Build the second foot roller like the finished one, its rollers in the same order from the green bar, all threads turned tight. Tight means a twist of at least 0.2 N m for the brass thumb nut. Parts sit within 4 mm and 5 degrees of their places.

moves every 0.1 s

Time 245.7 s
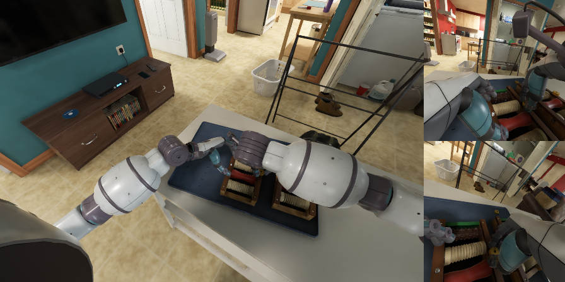C550 R547656341496600498588505548015t521540653i534574654m509576655e622597270 L518657351563574477457508410078t526489654i534391655m510391654e384640270

R500500500500497500500t499500500i500501500
R500499499500494499500t500500499m500501499
R500497499502487497500t500499499i500501499m500501499
R501495499503475497500t500497499i500503499m500503499e520479492
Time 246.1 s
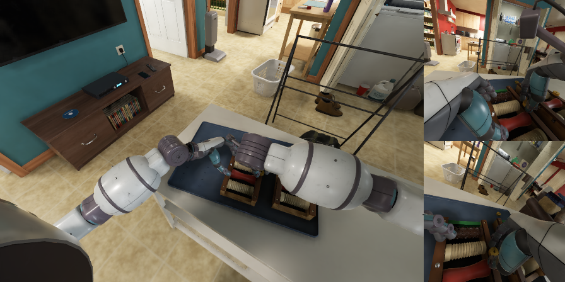C550 R547656341498600498583502556018t521538653i534576654m509578654e624595269 L518657351563574477457508410078t526489654i534391655m510391654e384640269

R501493499502459498500i499503499m500503500e534466481
R502493499500447500500t500498500e543460470
R502494499499441501500i500502501e544459464
R501497499500442501500t501499501e538461465
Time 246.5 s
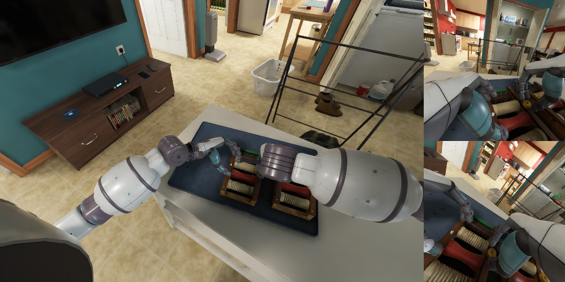C550 R547654341502600499528501596024t520536652i533579653m509581654e639580259 L517657352563574477457508410078t526489654i534391655m510391654e384640270

R501497501500446502500i500502501
R501498501500451502500e520461483
R501499502499457502500
R501499502499462502500
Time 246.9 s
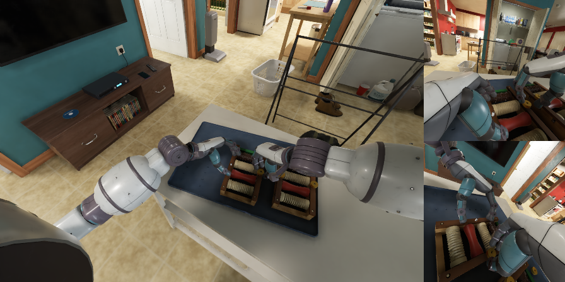C550 R547653341503600500458501591025t521535653i533581654m509581654e647564253 L518657352563575477457508410078t526489654i534391655m510391654e384640270

R500500502499467502500
R500500502500471502500e496463517
R500499503499474502500
R501499503499476501500
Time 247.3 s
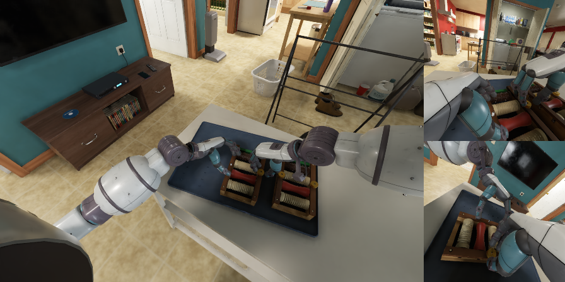C550 R547653341501600500424501564025t521535653i533581654m509581654e646550259 L517657352563574477457508410078t526489654i534391655m510391654e384640270

R501499503499477501500
R500500501499476500500
R500500501499473500500e496532501
R500500502500469500500
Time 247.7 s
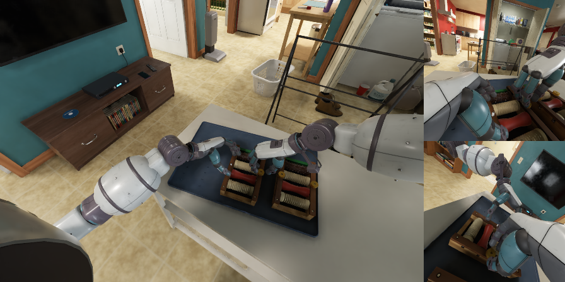C550 R548653342501600500406501534025t521535653i533581654m509581654e644553262 L518657352563575477457508410078t526489654i534391655m510391654e384640270

R501502501499463500500
R500500502499456500500
R498501502499451500500e471514535
R498501503499446499500
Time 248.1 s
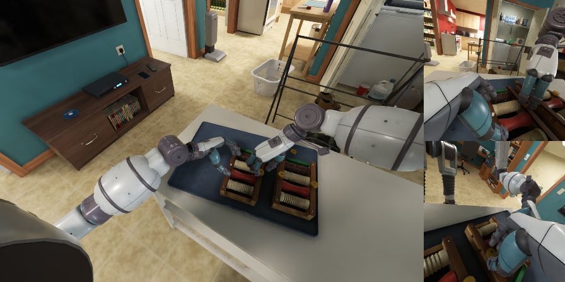C550 R548653342500600500403500474025t521535653i533581654m509581654e637563270 L517657352562575477457508410078t526489654i534391655m510391654e384640270

R498500503499443499500e459500547
R498500502499441499500
R498501502500441498500e456492543
R498503501500441497500e456484540
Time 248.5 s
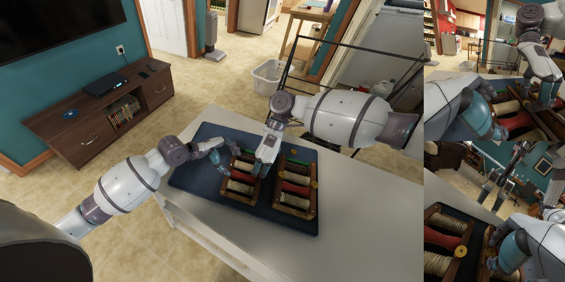C550 R547653342498600500454499411025t521535653i533581654m509581654e621563287 L517657351563575477457508410078t526489654i534391655m510391654e384640269

R499505500500444497500e460481534
R499507499500454497500e470487525
R500507499500466498500e480493516
R501505500500482498500
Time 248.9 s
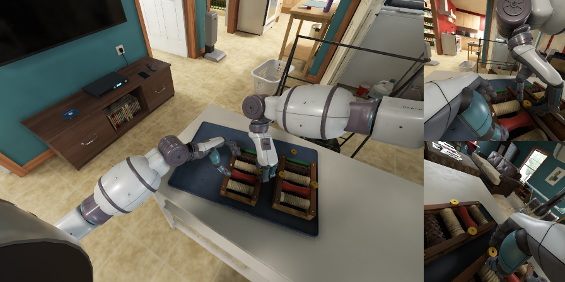C550 R546655341499600500518500402025t521535653i533581654m509581654e609558297 L518657351563574477457508410078t526489654i534391655m510391654e385640269

hold
hold
hold
R500501500t500502500i500498500m500499500
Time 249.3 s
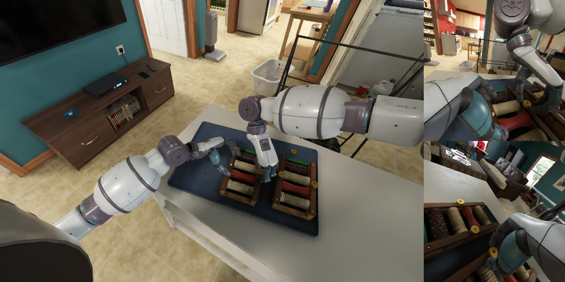C550 R547656342500600500523500403025t521535653i533581654m509581654e608557298 L517657351563574477457508410078t526489654i534391655m510391654e384640270

R500502500500500499500t500505500i500496500m500496500
R500502501500501499500i500496500
R500501501500504500500t500504500i500496500m500496500
R500501501500511500500t500499500i500501500m500496500
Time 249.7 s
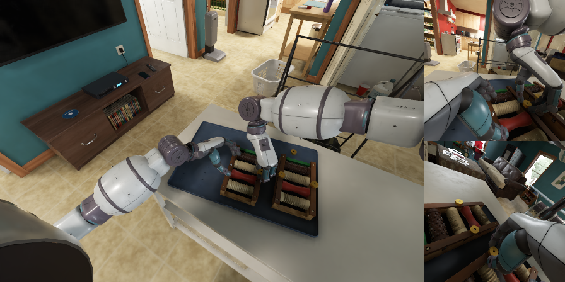C550 R547656342501600500519500402019t521538653i534578655m509577654e608558298 L518657351563574477457508410078t526489654i534391655m510391654e384640269

R501501501500520500500t501512496i499494498m500495498
R501501502500536500500t503526491i498487496m500489495e518508486
R502500502501550501500t505536485i498482493m499485492
R502500501501557501500e537509469
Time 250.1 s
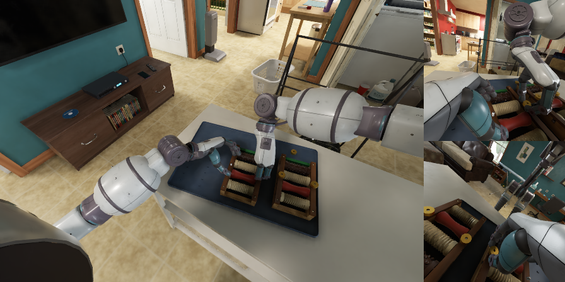C550 R547656342502600500464500407013t520543652i535576654m508575653e615561292 L518657351563574477457508410078t526490654i534391655m510391654e384640269

R502500500501558501500t506533486i496481493m499485493
R501500500501558501500t508532487i495484494e542503460
R501500500501558502500t507530488
R501500500501556502500t507529488i497484495m500486494e540495456
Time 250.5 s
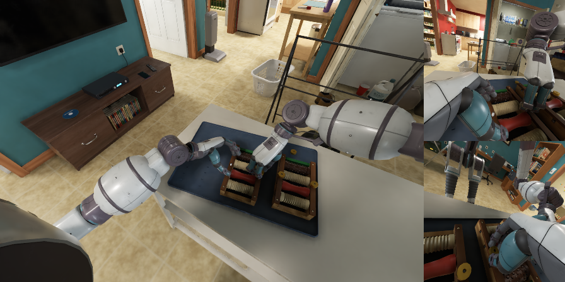C550 R548657342502600499407501463012t520543652i534576654m508575653e631563277 L517657352563574477457508410078t526490654i534391655m510391654e384640270

R501500500502554502500t506527490i497486496m500488495
R500500500502548501500t506526490e528484467
R500500500502542501500t505523492i496487496m500489496
R499500500502535501500t505522493i497488496m500490496e513476486
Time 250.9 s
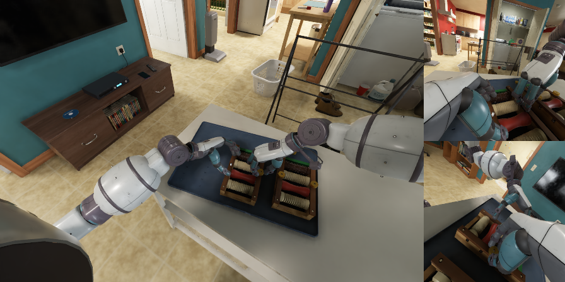C550 R548656342502600499404502528013t521542652i534577654m508575653e642557264 L517657352563575477457508410078t526489654i534391655m510391654e384640270

R499500500501529501500t504521493m500491496
R499500500501525501500t504520493m500492496
R499500500501523500500t504519494i497489497m500493497
R499500500500523500500t504518494e505505491
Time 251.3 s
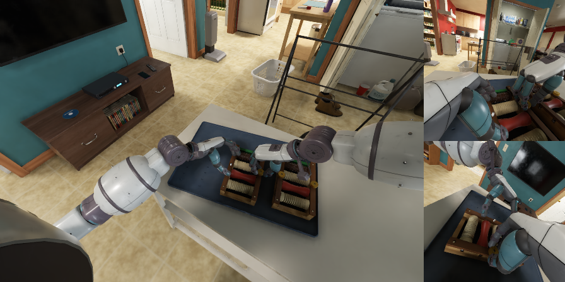C550 R548657342501600500420501560013t521542653i534576654m509575654e644549262 L517657352563575477457508410078t526490654i534391655m510391654e384640270

R499500500500525500500
R500501499500528500500
R500501499501532500500t504517494i498490496
R500501500501536500500m500493497
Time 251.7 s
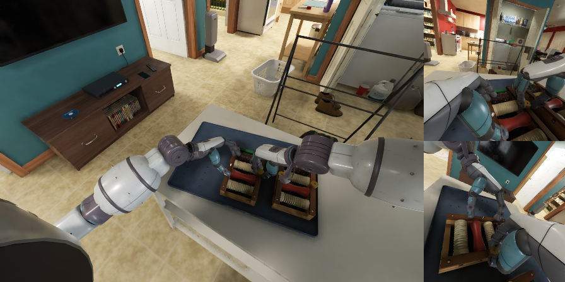C550 R547657341500600499452501588013t521542653i534576654m508575654e647561255 L517657352563575477457508410078t526490654i534391655m510391654e384640270

R500500500501542499500e494544492
R500500500501547499500t504520493i497489496m500492496
R499500500501552499500t504522493i497487496m500491496e478541516
R499500500501556499500t504523492m500490496
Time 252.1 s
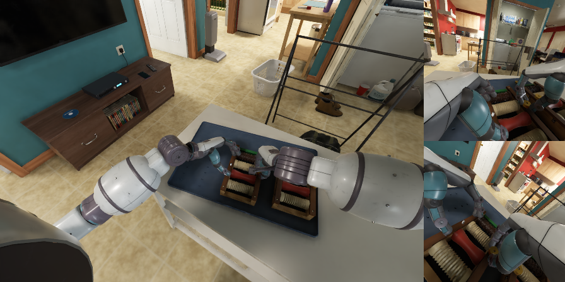C550 R547656341499600499518501598013t522542652i534577654m509575654e642578255 L517657352563575477457508410078t526490654i534391655m510391654e384640270

R499500501500558498500t504524491i497486495e460540535
R499500502500557498500t504522492i497487495m500491496
R500501502499548498500e459531530
R501501501499535498500t504521493i497488496m500492496
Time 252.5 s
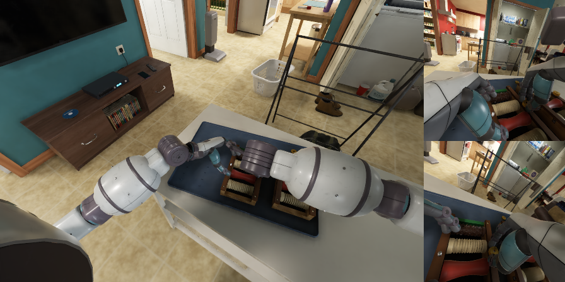C550 R547657341499600500579501561013t521542653i534576654m509575654e627593266 L518657351563575477457508410078t526490654i534391655m510391654e385640269

R501500500499519497500t505522492m500491496
Rt505523492i498488496
hold
hold
Rt503516495i498491497m500494497
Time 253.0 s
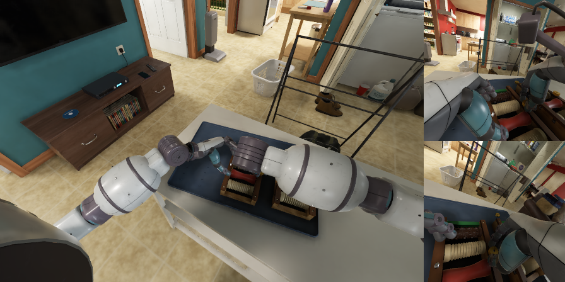C550 R546657341500600501585499553013t522542653i534576654m509575654e622597269 L517657352563575477457508410078t526490654i534391655m510391654e384640270

R502500500499499500500t501505499i499497499m500498499
R502500500499497500500t500499500i500501500m500501500
R502499500499495499500
R501497501499489500500i500501500m500501500
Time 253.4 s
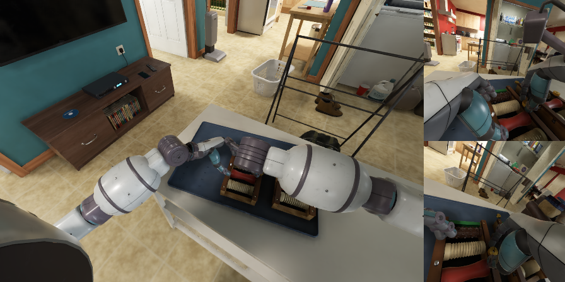C550 R547656341501600500582499557018t522539653i535578654m509576654e623596269 L517657352563575477457508410078t526490654i534391655m510391654e384640269

R500496501499480501500t500500499i499501500m500501500e518483491
R501494500500463501500t500498500i499504500m500504500e532470481
R501493499500448500500i500503500e542461470
R502494498500441500500t500498500i500501500e544459464
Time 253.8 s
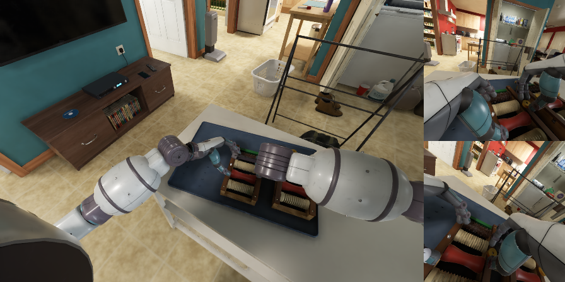C550 R547654342501600500537500593023t522537653i534581654m509580654e634585262 L517657352563574477457508410078t526490654i534391655m510391654e384640270

R503495499500441501500t500498500e538459465
R503498500500447502500i499500500m500501500e529462473
R502499502500452502500i500501500
R501500502500457502500
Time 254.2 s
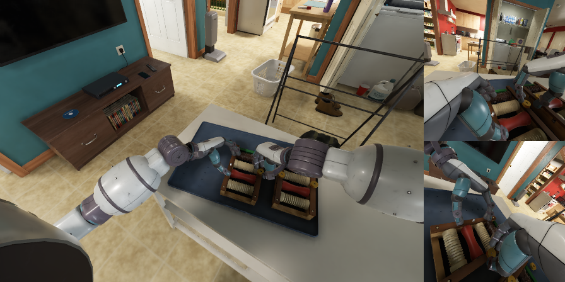C550 R547653342501600500464500593025t522536653i534581654m509581654e646569253 L517657352563575477457508410078t526489654i534391655m510391654e384640270

R501500502500463502500e505461506
R501500502499467501500t499499500
R501500502499470501500
R501500502499473501500e492463521
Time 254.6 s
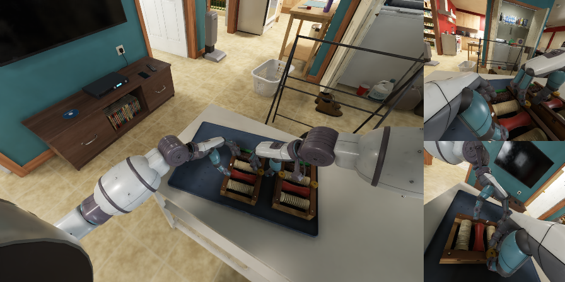C550 R547653342500600501426500567025t521535653i534581654m509581654e647553257 L518657352563575477457508410078t526490654i534391655m510391654e384640269

R501500502499476500500
R501500502499477500500
R501501501499475500500e497522502
R501501501499472500500
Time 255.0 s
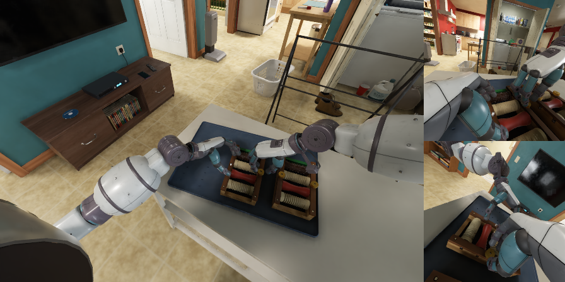C550 R548653342500600500407500537026t521535653i534581654m509581654e644550262 L517657351563574477457508410078t526490654i534391655m510391654e384640269

R501501500499466500500e492537505
R500500502499461500500
R499502502499455500500
R499501503500447499500e468511539
